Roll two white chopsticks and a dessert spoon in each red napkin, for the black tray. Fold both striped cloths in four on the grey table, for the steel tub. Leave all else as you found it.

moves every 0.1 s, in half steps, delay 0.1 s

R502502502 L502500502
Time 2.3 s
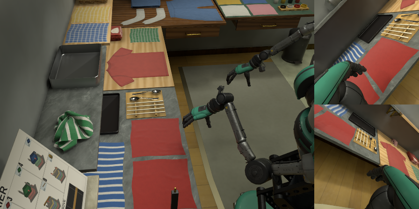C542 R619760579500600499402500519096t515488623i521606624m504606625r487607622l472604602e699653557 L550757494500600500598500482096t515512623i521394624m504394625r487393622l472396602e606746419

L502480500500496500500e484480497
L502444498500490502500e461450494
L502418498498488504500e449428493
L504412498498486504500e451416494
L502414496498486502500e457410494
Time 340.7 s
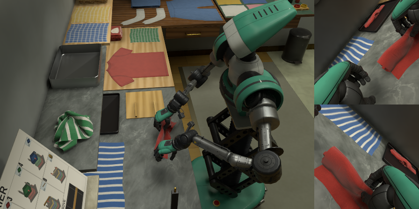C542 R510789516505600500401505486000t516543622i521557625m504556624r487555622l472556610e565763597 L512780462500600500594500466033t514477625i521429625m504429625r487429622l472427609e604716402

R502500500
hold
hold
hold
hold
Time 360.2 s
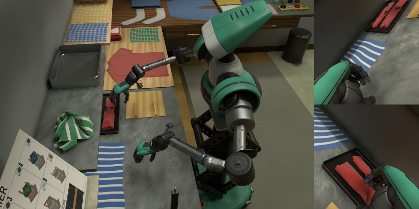C542 R449782562490599497406490467049t515515624i521579625m504579625r488579622l472582610e543743630 L488780460500600500594500466033t514477625i521429625m504429625r487429622l472427609e580716399

hold
hold
hold
hold
R504508500e488516483 L504506500
R502524500e492542477 L504522500e487548507
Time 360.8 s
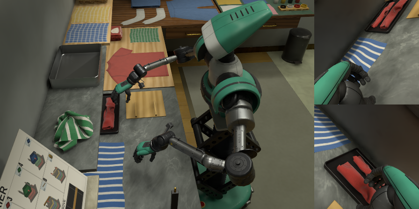C542 R450782562490599497406489468050t515515624i521579625m504579625r488579622l472582610e544743630 L488780460500600500594500466033t514477625i521429625m504429625r487429622l472427609e580716399

R502542500e493568472 L502540500e487570507
R504548500e491578473 L502548500500500498500e487578507
R502540502e492572475 L502540500500500500500e486572505
R502524502e490556475 L502524500e490558505
R504504502e490532475 Le493540507
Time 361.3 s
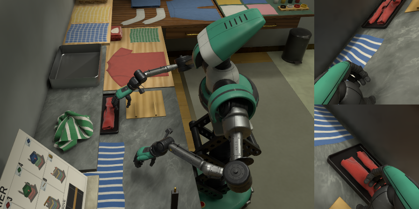C542 R450792562490599496406490468050t515515624i521579625m504579625r488579622l472582610e545760627 L488790460501600500594499466033t514477625i521429625m504429625r487429622l472427609e580729399

Re490512479
L506498499
hold
hold
R500502476500500498500 L475504488500496502500t501502500i500499500m500498500r500498500l500499500
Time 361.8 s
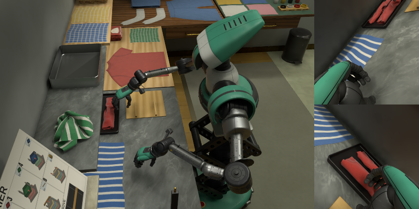C542 R450791562490599497406489468050t515515624i521579625m504579625r488579622l472582610e546761626 L488790460501600500594499466033t514477625i521429625m504429625r487429622l472427609e580729399

R499502450l500499500 L448504479500492502500i500498500l500498500
R498500436502502498500 L437504474500490502500t500503500i500497500m500497500r500497500l500497500
R498500436502502498500 L437502474500490502500i500498500m500499500r500499500l500498500
R498500438502502498500 L437502474500490504500t500503500i500497500m500497500r500497500l500497500
R499502440502502496500t500501500 L438502476498488504500i500498500m500498500r500498500l500498500
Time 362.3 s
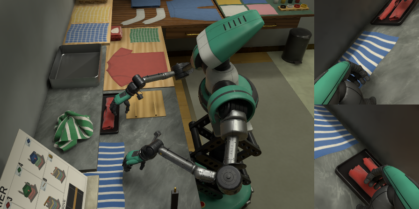C542 R449791548492600497405492468050t515515624i521579625m504579625r488579622l473581610e540764617 L474790455500600501596500473038t515480625i521426625m504427625r487426622l472424609e574737402

R499500440m500499500 L437502474498488502500t500503500i500497500m500497500r500497500l500497500
R499500440500502498500 L438502476500490502500i500499500
R499500440500502498500 L438502476500490502500t500503500i500497500m500497500r500497500l500497500
R496500438500502498500 L439502473498490504500
R482504437502502498500 L445504465498490504500t500502500
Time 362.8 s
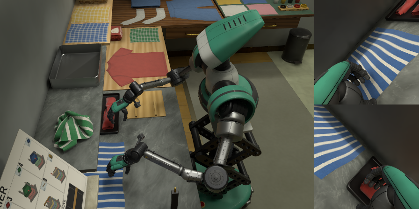C542 R448791531495600498405495470049t515515624i521579625m504579625r488579622l472581610e531766601 L455791447498600500599502484046t515484625i521422626m504422625r487422622l472420610e561746410

R468506437502502498500 L452506458500490502500
R460506435500502498500 L454506454500490502500
R458506434 L453506452498492502500
R460506435500502500500 L454506454498492502500
R460506435500504500500 L456504454500492502500
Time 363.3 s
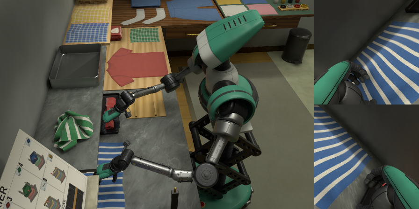C542 R438792515497600499404497471048t515515624i521579625m504579625r488580622l472581610e524763586 L442792437498600500600502491048t515484625i521422625m504422625r487421622l472419609e554747414

R460506435500504500500 L456504454500492502500
R462506439500502498500e465440423 L458504458500492500500
R479504464e474454452 L476504474498494500500
Re486476477
hold
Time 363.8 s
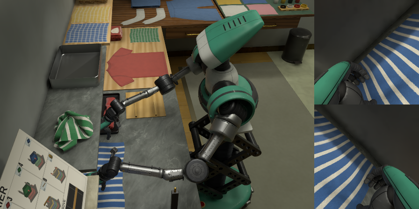C542 R429793501499600500404499473048t515515624i521579625m504579625r488580622l472581610e516753569 L432794427498600500600502497048t515484625i521422625m504422625r487421622l472419609e545747420

R504498504 L506498503500500502500
hold
R502502500 L502502498
R500508496498502500500 L499508486500498500500
R495514490e489474473 L496512474
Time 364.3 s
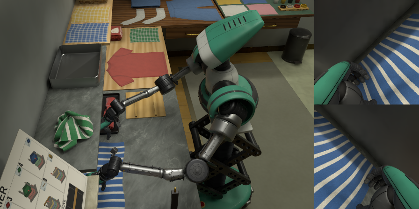C542 R429793501499600500404499473048t515515624i521579625m504579625r488580622l472581610e516753570 L432793427498600500600502497048t515484625i521422625m504422625r487421622l472419609e545747420

R493518487500502500500e487466467 L495514470500498502500
R491516489e487464463 L497516468500498502500
R493516489500504500500e490466461 L497518468500496500500
R493516489e492466457 L497514468
R495516488e494464452 L497514470
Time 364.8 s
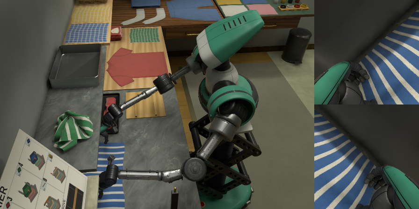C542 R426798497499600500403499476048t515515624i521579625m504579625r488580622l472581610e514749565 L430798418498600500600502499048t515484625i521422625m504422625r487421622l472419609e543746421

R497516490500502502500e496462452 L497514472500498502500
R500512496e497468462 L500514482
R506510501e497476472 L505514491
R509510505 L506512499
R509508507 L506510499
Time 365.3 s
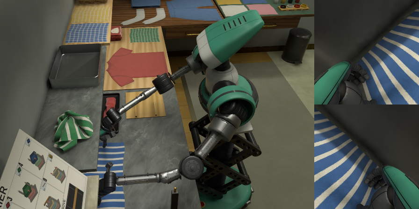C542 R424802495498600500403498477048t515515624i521579625m504579625r488580622l472581610e513744560 L429802413497600500600503500048t515484625i521422625m504422625r487421622l472419609e540746423

R511506505
hold
hold
hold
R509502505 L512504505
R507506505 L517508509
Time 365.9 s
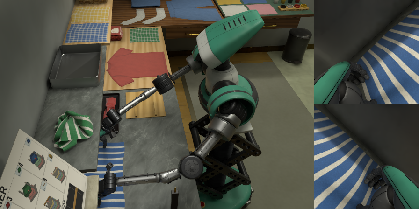C542 R424803495498600500403498477048t515515624i521579625m504579625r488580622l472581610e513744560 L429803413497600500600503500048t515484625i521422625m504422625r487421622l472419609e540746424

L515506507
hold
hold
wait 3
Rt500500501 L504498504
hold
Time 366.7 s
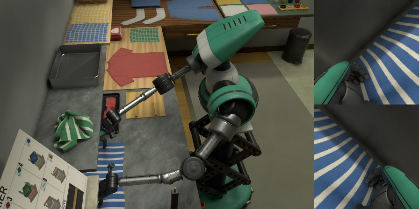C542 R424804495499600500403499477049t515515624i521579625m504579625r488580622l472581610e513744559 L430804414497600500600503500048t515484625i521422625m504422625r487421622l472419609e542747423

Rt501500501
hold
Rt501500500
R511502505 L506502501
R511504505 L506506501
R511506505 L506508499
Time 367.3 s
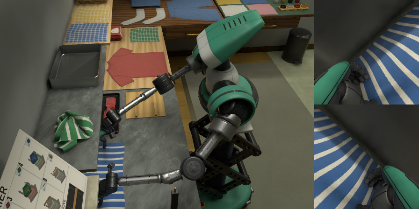C542 R424804495499600500403499477048t515515625i521579625m504579625r488580622l472581610e513744559 L430804414497600500600503500048t515484625i521422625m504422625r487421622l472419609e542747423

Rt501500499 L506510499
hold
R508508503
R508508503t501499500
L506512499500498500500
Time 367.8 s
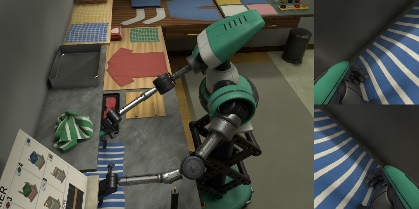C542 R424804495498600500403498477048t514515624i521579625m504578625r488580622l472581610e513744558 L430804414497600500600503500048t515485624i521422625m504422625r487421622l472419609e541747423

Ri500499500
Rt502499501 Lt501500500
R509508505
hold
Lt501500500
hold
Rt501502500i500499500m500499500r500495500l500496500 Lt501497500i500502500m500501500r500505500l500504500
R513510507t501508500i500496500m500498500r500493500l500494500 L508510501t501492499i500505499m500502499r500506500l500506500
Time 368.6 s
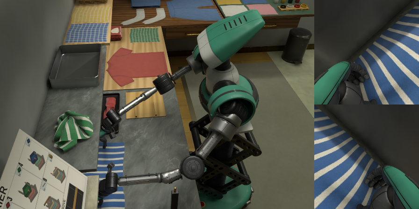C542 R424804495499600500403499477048t514515624i521578625m504578625r488580622l472581610e513743558 L430804414498600500600502500048t515485624i521422625m504422625r487421622l472419609e541747424

Rt501514498i500493499m500497499 L510510501t501486498i500507499m500504499
R511510507t502515498i500492499m500496499l500496500 Lt501485498i500507499m500504499r500503500l500503500
R511510505t502513498i500493499m500495499r500497500l500497500 L508510499t501488499i500505500m500504500r500503500l500503500
R511508505t501508499i500495500m500495500r500496500l500496500 L508510501t501492499i500505500m500504500r500504500l500504500
R513508507t501506499i500495500m500495500r500496500l500496500 L510510501t501495499i500505499m500504500r500504500l500504500
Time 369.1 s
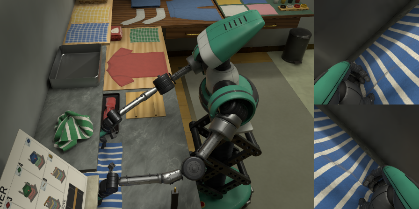C542 R424805495498600500403498477026t516530622i521570624m504573624r488572622l473574610e514745560 L431805414497600500600503500026t516469622i521430625m504426624r487428622l472426609e543748423

R513508507t500503500i500496500m500496500r500495500l500495500 L512510501t500497500i500505500m500504500r500505500l500505500
R513510507t500503500i500496500m500496500r500496500l500496500 L512512499t500498500i500504500m500504500
R513510509t500500501r500496500l500496500 Lr500503500l501503500
R513510509r500497500l500497500 L512512499t500498500i500503500m500503500r500503500l501503500
R511512507t500498501m500498501r500497500l500497500 L512512499t500500501i500502500r500503500l500503500
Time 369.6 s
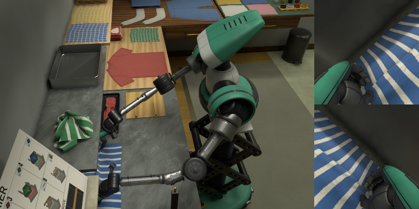C542 R425805495497600499403497477016t516535622i521565624m504568624r488566622l473568610e514746561 L431805414496600500600504500017t516465622i521435624m504432624r487434622l472432610e543748422

R511512507t499499500i500498500r500497500l500497500 L512512499t500497500i500503500m500503500
R513512507 L512514499t500499500r500502500l500502500
R513512507t500503500i500496500m500497500 L512514499t500496499i500504499m500504500r500502500l500502500
R513512507t500505499i500496499r500499500l500499500 L512514499t500498499r500503500l500503500
R513512509t501506498i500496499m500497499r500499500 L512514499t500496499i500504499m500503500
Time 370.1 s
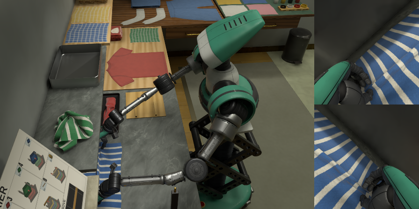C542 R426805495497600499403497477013t516536622i521562624m504565624r488562622l473564610e514747562 L432805414496600500600504500009t516461621i521439624m504436624r487438622l472436610e545748421

Rt500506498i500496499m500497499r500498500l500498500 L512512499
R511512507m500498500 L514512499r500501500
R511512507t500502500 Lt500497499i499502500r500501500l500501500
R511512507m500499501r500499500l500499500 L512514497m500501500
R511512507t500502500i500498500m500499501r500499500l500499500 L512514497m500501501r500501500l500502500
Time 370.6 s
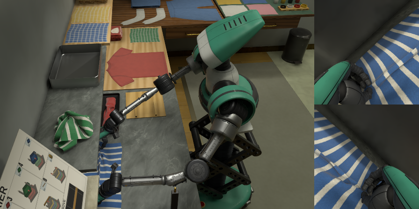C542 R427805495497600499403497477003t516542620i521558623m504562623r488560622l473562610e514748563 L433805415496600500600504500004t516459621i521441623m504439623r487440622l472438610e546749421

R511512507m500498501r500498500l500498500 L512514497i500502500r500501500
Ri500497500 Li500503500m500501501
Rt500503499m500498500r500498500l500498500 Lt500497500r500501500
Lr500501500l500501500
Ri499497499l500498500 Lt500496499i500503499m500501500r500502500
R507514507r500499500 Li500504499m500502500r500502500l500502500
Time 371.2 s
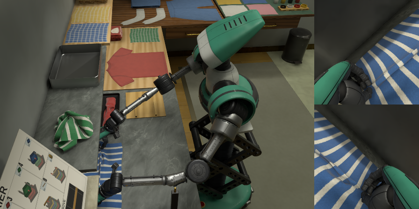C542 R428805495497600499403497477001t516542621i521557624m504559624r488557622l473559610e514748564 L434805415496600500600504500002t516458621i521442624m504440624r487442622l472440610e546749420

Rm500498500 Lt500496499
Rt500504499
hold
Lr500501500
Ri500496499r500499500 Lt500495498m500502500
Li500504499l501501500
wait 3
R509502509 L510504497500500496500i499505499
R509492509 L512494499
R507480509i500496499m500498500l500499500e490478497 L510484499500500496500
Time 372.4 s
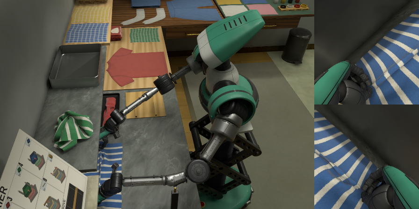C542 R428805496498600500403498477000t516543621i521557624m504559624r488555622l473558610e514749565 L434805414497600500600503500000t516457621i521443624m505442624r487445622l473443609e546749420

R509472507500502498500t500504499e486472497 L510474501m500501500r500501500l500501500
R509470507i500496499r500499500e488474495 L508470501
R509476507t500505499m500499500e489480493 L508476501500500498500t501495499m500501500
R507484505i500495499l500499500 L506484501
Rm500499500r500499500 Lt501494498i500505498r500501500
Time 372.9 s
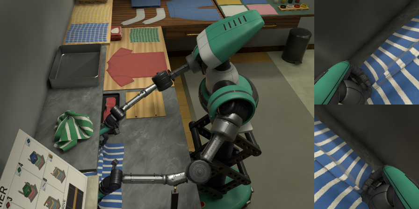C542 R429798497499600500403499478000t516544622i521557624m504556624r488555622l473557610e512746569 L435798415499600500600501500000t516457622i520443624m504443624r487446622l473444609e547747418

R504500504t500505498i499494499m500499500r500499500l500498500 Li500506498m500502499l500501500
Rt500506498i499494498m500498500r500498500 Lt501494498
Ri499493498
Rl500499500
Rt501506498r500499500
R506498503t501507498m500499500r500499500l500499500 L506498501
R515488509i500493498 L515488509
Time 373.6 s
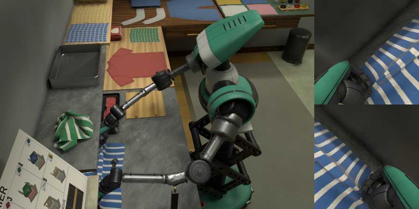C542 R429798497499600500403499478000t516544622i521557625m504554624r488552622l473554610e511746569 L435798415500600500600500500000t516457622i521443625m504444624r487446622l473445609e547746418

R526474516r500499500l500499500 L526476516
R530468521t501507497i499492497m500498499r500499500l500499500 L532468519498498502500
R530466521i499491497l500498500 L532468519
R530468519r500499500 L530468519
R530468519502500502500 L530470519502500500500
